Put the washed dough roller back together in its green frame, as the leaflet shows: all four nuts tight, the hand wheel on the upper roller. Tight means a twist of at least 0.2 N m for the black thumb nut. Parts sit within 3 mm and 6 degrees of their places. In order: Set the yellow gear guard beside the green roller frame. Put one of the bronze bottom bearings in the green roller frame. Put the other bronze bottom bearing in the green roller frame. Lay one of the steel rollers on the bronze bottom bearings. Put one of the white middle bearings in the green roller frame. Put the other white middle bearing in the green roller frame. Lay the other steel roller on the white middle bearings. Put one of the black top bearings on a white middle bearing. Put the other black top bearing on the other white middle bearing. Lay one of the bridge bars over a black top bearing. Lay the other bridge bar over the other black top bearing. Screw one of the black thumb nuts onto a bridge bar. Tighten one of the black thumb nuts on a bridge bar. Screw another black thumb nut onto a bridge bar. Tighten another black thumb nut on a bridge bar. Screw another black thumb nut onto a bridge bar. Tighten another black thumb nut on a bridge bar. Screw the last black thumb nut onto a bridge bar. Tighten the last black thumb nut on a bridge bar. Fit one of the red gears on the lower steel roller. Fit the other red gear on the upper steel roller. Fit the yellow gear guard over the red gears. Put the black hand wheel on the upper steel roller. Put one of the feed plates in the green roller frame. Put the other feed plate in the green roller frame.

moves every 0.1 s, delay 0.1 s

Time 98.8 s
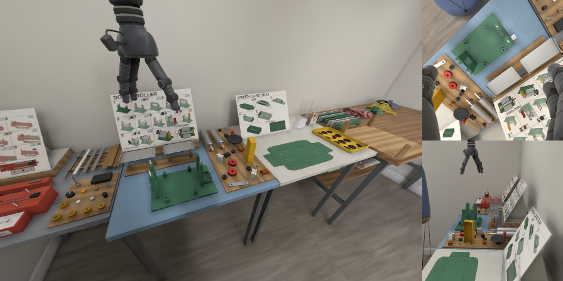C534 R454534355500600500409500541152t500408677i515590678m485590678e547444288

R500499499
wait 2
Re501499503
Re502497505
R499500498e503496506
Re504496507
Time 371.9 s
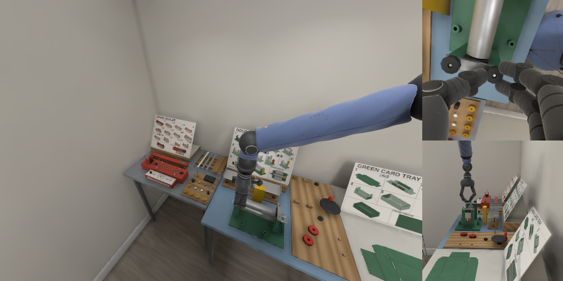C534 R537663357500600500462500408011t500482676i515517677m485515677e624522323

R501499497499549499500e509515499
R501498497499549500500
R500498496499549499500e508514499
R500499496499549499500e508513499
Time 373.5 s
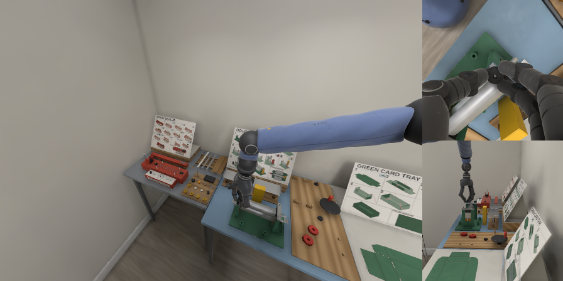C534 R537663355500600500475500597012t500482676i515517678m485518678e631536323

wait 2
Rt500516493i500489496m500484494
R499498499t500506498i500496499m500494498
Rt500499500i500501500m500501500
R499498500500498500500t500498500i500502500m500501500
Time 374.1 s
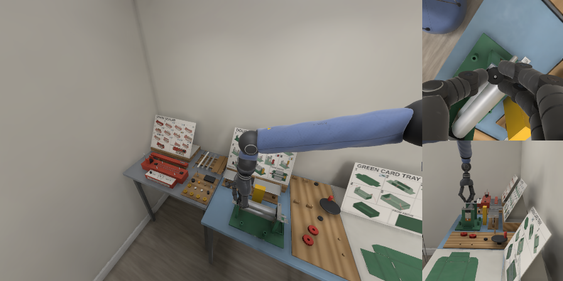C534 R537663355500600500481500598014t500482676i515518678m485520679e631537323

R500499500500489500500t500497500i500503500m500502500e501497499
R500499500500477500500t500496500i500503500m500503500
R500499500500464500500t500494500i500505499m500506499e497491500
R499499500500455500500t500496500i500505499m500504499
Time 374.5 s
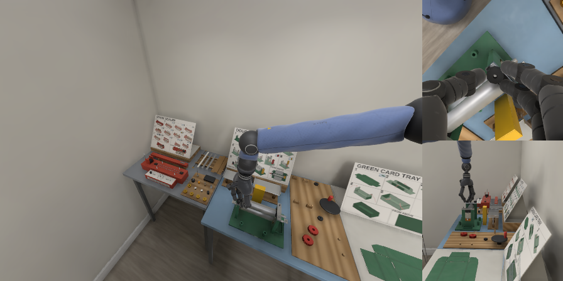C534 R537663355500600500458500591022t500478676i515521678m485522679e630536323

R499498500500452500500e496487500
R499499500500451500500t500499501i500501501
R499498501501450501500m500499500e496487499
R499499500500450500500
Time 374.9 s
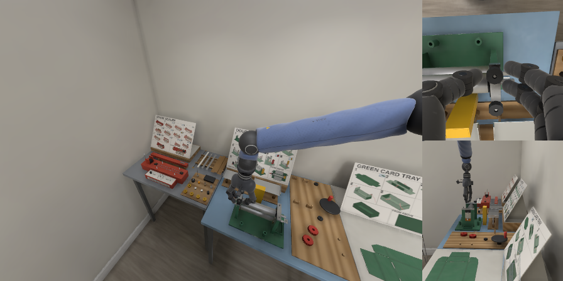C534 R537663356500600500405500531029t500474677i515525678m485525678e628529323

R499498500500452500500e494487500
R498499500500451500500
R498499501501451501500e495487499
R499499501501451501500
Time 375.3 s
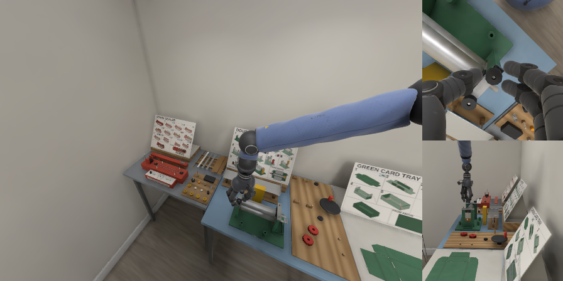C534 R537663356500600500409500460028t500474677i515525679m485525678e624522323

R499499500500456500500
R498499500500465500500e493490501
R498499500500476500500
hold
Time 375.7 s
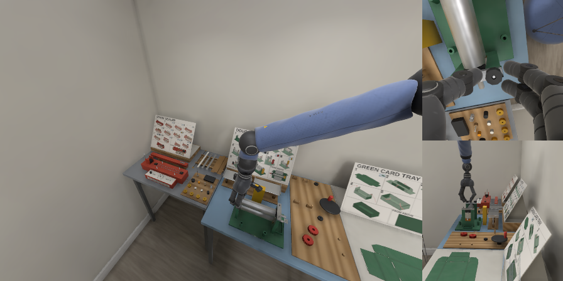C534 R537663356500600500442500418028t500474677i515525679m485525678e621517323

R499499499500498500500
hold
hold
R498499500t500506500i500494500m500495500
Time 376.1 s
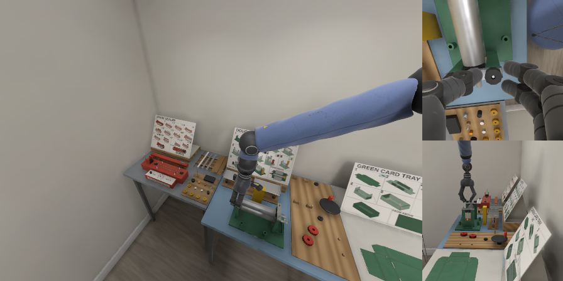C534 R537663356500600499444499417028t500474677i515525679m485525678e621517323

R498500501
Rt500506500i500494500m500495500
R499500499500502500500t500501500i500494500m500495500
R499500498500512500500i500494500m500495500
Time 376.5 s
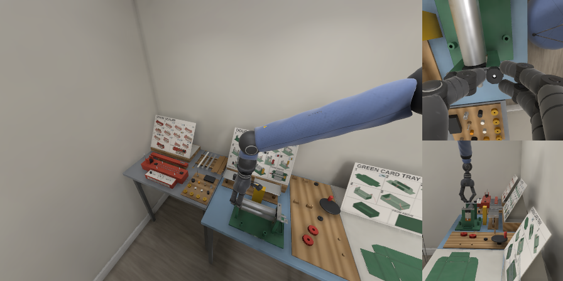C534 R537663357500600500443500418018t500479677i515519679m485520678e621518323

R499500498500523500500t500502499i500498499m500499500
R499500499500535500500t500511496i500494497m500495497e508512499
R499500499500542499500t500519493i500489495m500489495
R499499499499542499500t500523490i500485493m500484493
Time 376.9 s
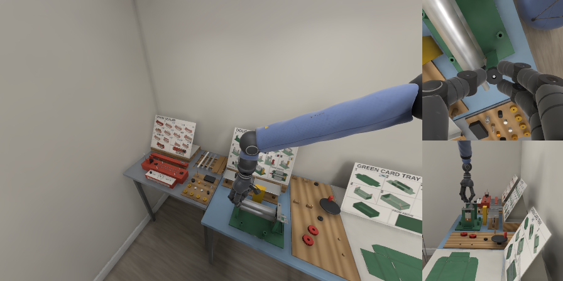C534 R537663356500600500415500447013t500481676i515515678m485518678e623520323

R498499499499540500500t500519492i500488495m500485495e509514499
R497499499500536500500t500521491i500488495m500482493
R497498501500531499500i500491496m500480492
R498498502500524500500i500494497m500479492
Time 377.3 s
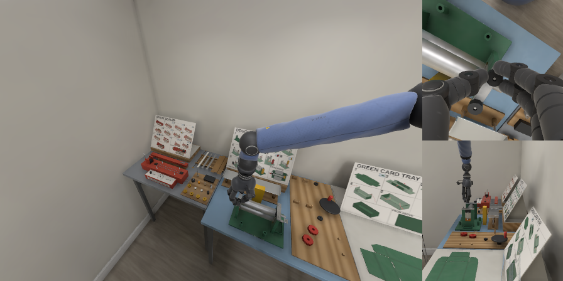C534 R537663356500600500400500500009t500483676i515510676m485520678e626526323

R498498502500518500500e503504499
R498498503500510500500
hold
Ri500497499m500478491
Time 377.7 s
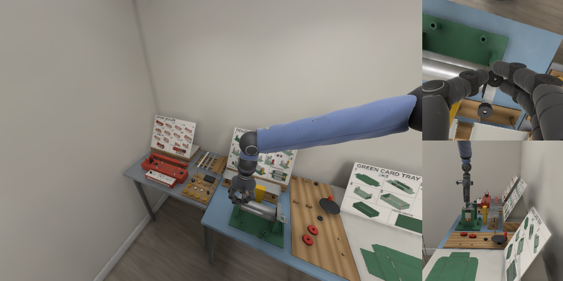C534 R537663355500600499402500520009t500483676i515508675m485520678e627528323

hold
Rt500515493i500498499m500483493
Rt500505498i500499499m500494498
R498498503t500499500i500501500m500501500
Rt500498500i500503500m500502500
Rt500498500i500504500m500503500
Rt500497500i500506500m500504500
Rt500492500i500517502m500508500
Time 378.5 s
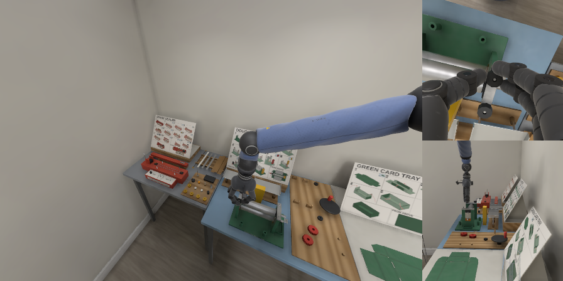C534 R537663355500600499402500521013t500480676i515509675m485523678e627528323

Ri500521503m500505500
Ri500521503m500501500
Ri500508501m500498500
Ri500499501
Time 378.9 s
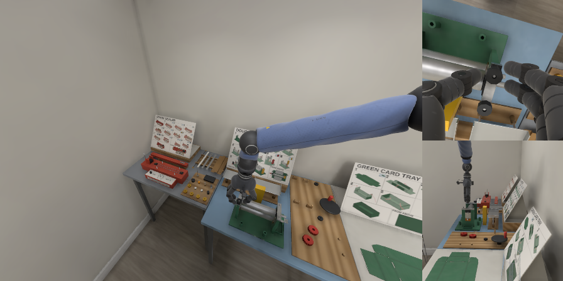C534 R537663356500600499402500521034t500472676i515530678m485528678e627528323

Ri500496500
R498497499
R498487500
R501476500500499499500
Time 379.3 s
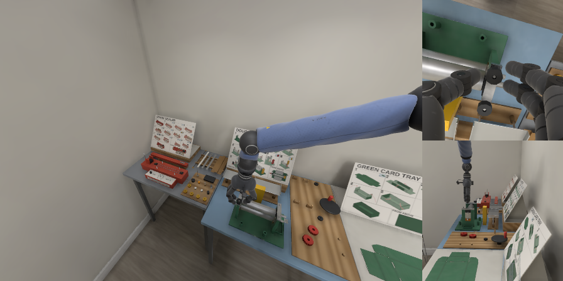C534 R537662356500600499402500521033t500472676i515527678m485527678e627526322

R515473499501494499500
R530479498500487500500e526481477
R542490498500482501500e531487473
R549498499500479500500
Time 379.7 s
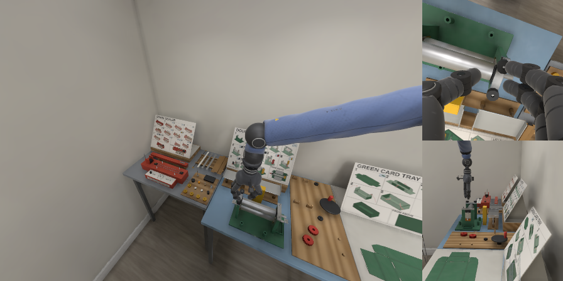C534 R544654355500600500401500512032t500472676i515527678m485527678e633520317

R551502498500479500500
R550502499500478500500
R549502498500478499500e528496472
R550502498500478499500e525494472
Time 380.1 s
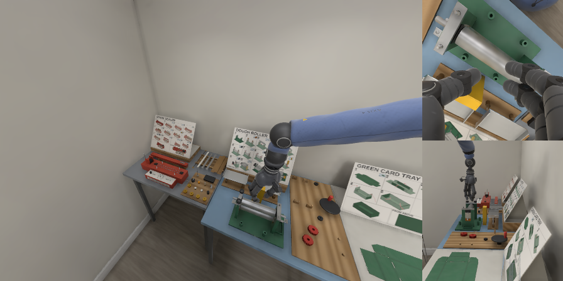C534 R568654355499600500403499475032t500472676i515527678m485527678e650517301

R550502498500478499500e526497471
R551503498501478499500e524497471
R550503498501479499500
R550502498500479499500
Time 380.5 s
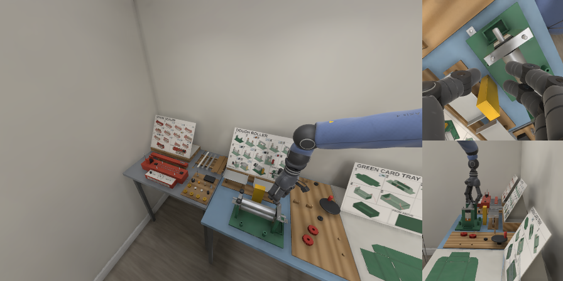C534 R591656355500600500416500445032t500472676i515527678m485527678e660515289

R550502498500478500500e528515469
R550502498501478500500e527517469
R551503498501478499500e525519470
R550502498500478499500e522519472
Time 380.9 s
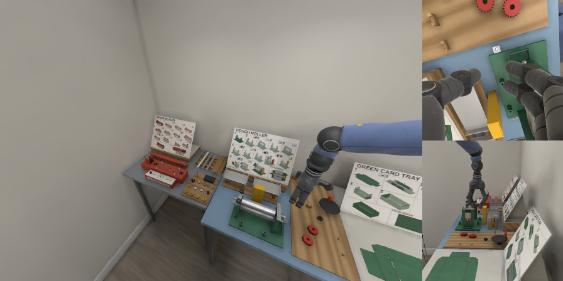C534 R611657354499600500435499424032t500472676i515527678m485527678e669519278

R550503498500478499500e519517474
R550504499501478499500e519521474
R547511498501480499500e515521480
R545519498500481499500
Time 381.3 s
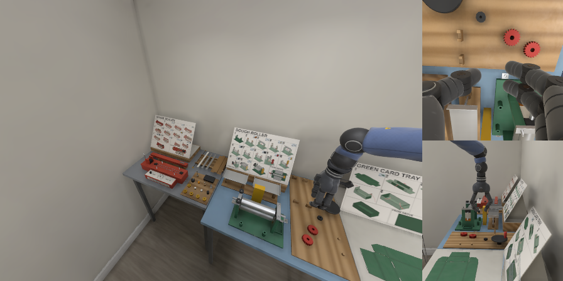C534 R633659354499600500464500407032t500472676i515527678m485527678e678526267

R536526499501484499500e509523491
R528533499501487499500e509534494
R520538498501491499500
R512539499501494499500
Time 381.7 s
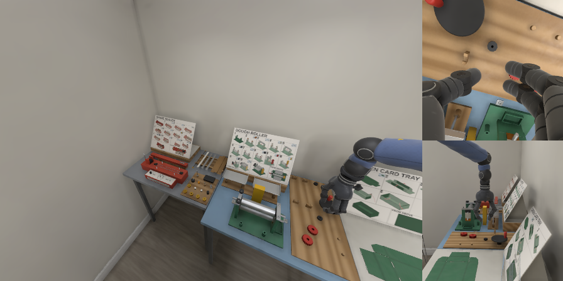C534 R651673354499600500489500401032t500472676i515527678m485527678e682539262

R505533499
R500524499
R498512499
hold
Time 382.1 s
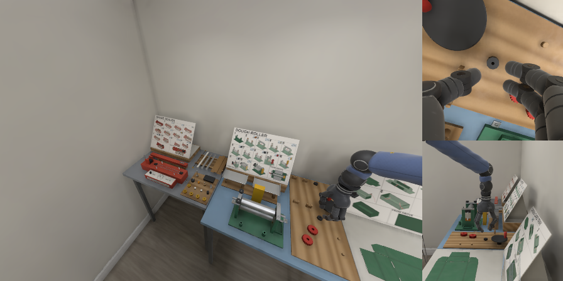C534 R653685354499600500493500400032t500472676i515527678m485527678e682545263

hold
hold
hold
hold
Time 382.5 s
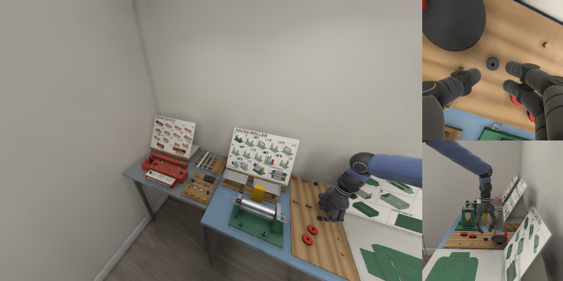C534 R653686354500600500493500400032t500472676i515527678m485527678e682546263

R499498500
hold
R498498500
R498498500
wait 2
R499507500
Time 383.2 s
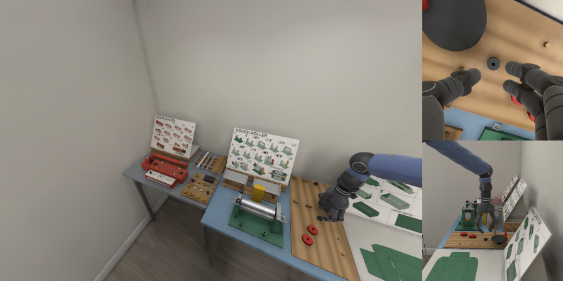C534 R653686354500600500493500400032t500472676i515527678m485527678e682546264

R499517500
R499523499
R499522500e497512508
R499517500
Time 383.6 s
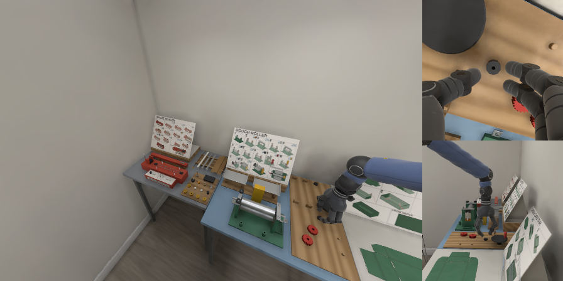C534 R653693354500600500493500400032t500472676i515527678m485527678e682549265

R499511499
R499505499
hold
hold
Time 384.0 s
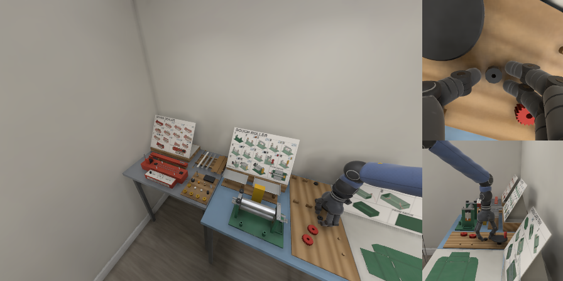C534 R653699354500600500493500400032t500472676i515527678m485527678e681552267

Rt500504500i500496500m500495500
hold
Rt500504500i500495500m500495500
Rt500504500i500495500m500495500
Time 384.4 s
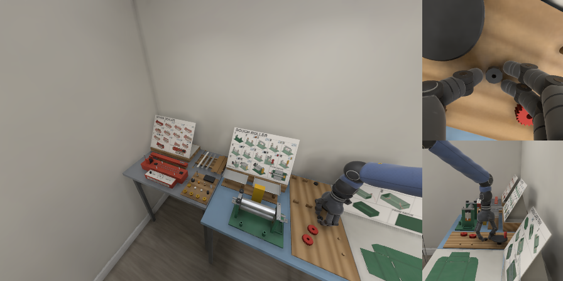C534 R653699354500600500493500400025t500475676i515524678m485523678e681552267

Rt500504500i500495500m500495500
Rt500504500i500495500m500495500
Rt500504500i500495500m500494500
Rt500499500i500499500m500494500
